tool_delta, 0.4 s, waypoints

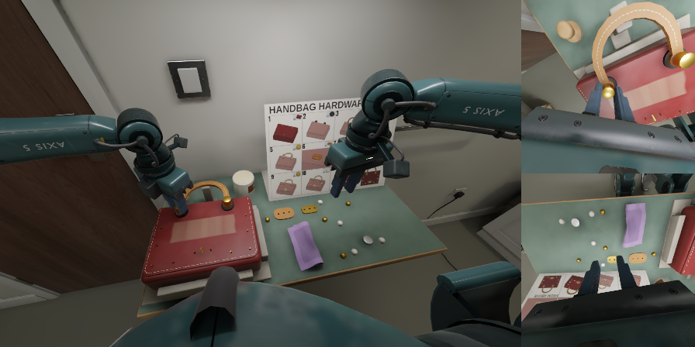R 188 309 280, 0 100 -1, -94 0 -35, 30. L -206 367 277, 0 100 0, 89 0 -46, 21. Base. Head -10 43. Camera 482, 0 68 73, 100 0 0

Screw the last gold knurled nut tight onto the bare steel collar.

R500500500 L500500500500500565479 B500500500
